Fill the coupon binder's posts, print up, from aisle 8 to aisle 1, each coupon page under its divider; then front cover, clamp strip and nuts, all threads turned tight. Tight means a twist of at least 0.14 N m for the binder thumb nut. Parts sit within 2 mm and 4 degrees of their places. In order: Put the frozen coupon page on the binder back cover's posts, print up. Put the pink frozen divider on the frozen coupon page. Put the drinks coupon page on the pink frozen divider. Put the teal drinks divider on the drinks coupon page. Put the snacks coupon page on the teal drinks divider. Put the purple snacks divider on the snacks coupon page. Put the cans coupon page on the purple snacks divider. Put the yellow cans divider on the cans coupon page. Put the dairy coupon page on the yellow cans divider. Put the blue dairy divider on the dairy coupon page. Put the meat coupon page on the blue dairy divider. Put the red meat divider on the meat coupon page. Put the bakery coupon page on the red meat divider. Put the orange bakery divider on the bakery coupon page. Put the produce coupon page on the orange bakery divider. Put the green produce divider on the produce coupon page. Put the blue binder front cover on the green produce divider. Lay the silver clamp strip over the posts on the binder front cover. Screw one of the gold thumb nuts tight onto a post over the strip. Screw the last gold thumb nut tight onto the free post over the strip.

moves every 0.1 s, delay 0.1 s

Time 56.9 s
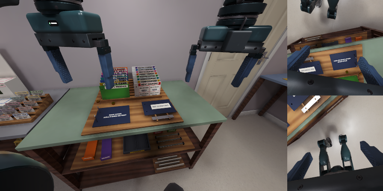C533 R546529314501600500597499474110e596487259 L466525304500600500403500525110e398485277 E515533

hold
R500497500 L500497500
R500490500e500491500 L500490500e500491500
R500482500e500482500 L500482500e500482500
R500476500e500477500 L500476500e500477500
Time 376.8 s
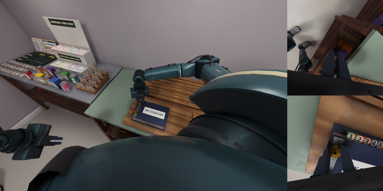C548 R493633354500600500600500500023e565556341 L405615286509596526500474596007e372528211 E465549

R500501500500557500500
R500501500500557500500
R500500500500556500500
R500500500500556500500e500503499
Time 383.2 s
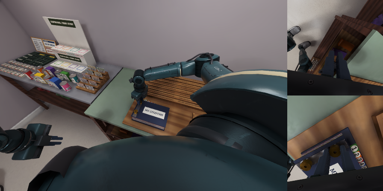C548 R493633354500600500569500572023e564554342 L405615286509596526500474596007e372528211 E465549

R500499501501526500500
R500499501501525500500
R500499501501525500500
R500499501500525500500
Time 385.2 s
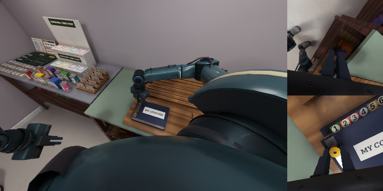C548 R493633354500600500581500441023e565558341 L405615286509596526500474596007e372528211 E465549

hold
R500500500500507500500
R500500500500513500500
R500500500500511500500
hold
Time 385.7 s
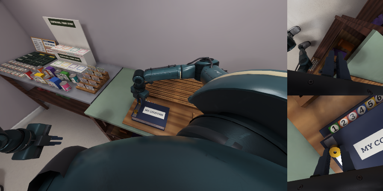C548 R493633354500600500574500433023e565558341 L405615286509596526500474596007e372528211 E465549

hold
R500500500500501500527
hold
hold
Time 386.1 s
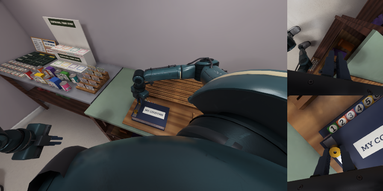C548 R493633354500600500573500431033e565558341 L405615286509596526500474596007e372528211 E465549

hold
hold
hold
hold
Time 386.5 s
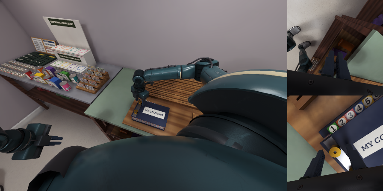C548 R493633354500600500573500431050e565558341 L405615286509596526500474596007e372528211 E465549

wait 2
R500497500
R500493499
R501486498
R503479496
R508473489
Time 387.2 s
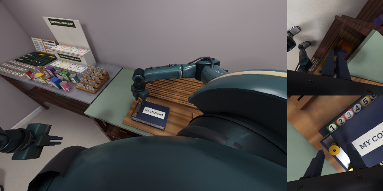C548 R493629353500600500572500431050e567556341 L405615286509596526500474596007e372528211 E465549

R514471481e518483498
R519470475
R521471472
R517477476
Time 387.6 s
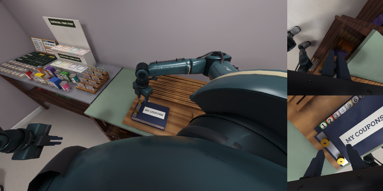C548 R500616345499600501573501431050e576550339 L405615286509596526500474596007e372528211 E465549

R512484484
R506492493
hold
R500500500
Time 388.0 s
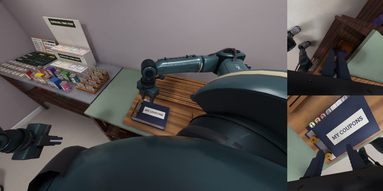C548 R504610339499600500573501431050e579548337 L405615286509596526500474596007e372528211 E465549

hold
hold
hold
hold
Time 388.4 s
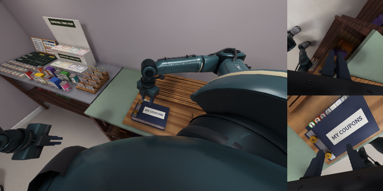C548 R504610339500600500573500431050e579548337 L405615286509596526500474596007e372528211 E465549

hold
hold
hold
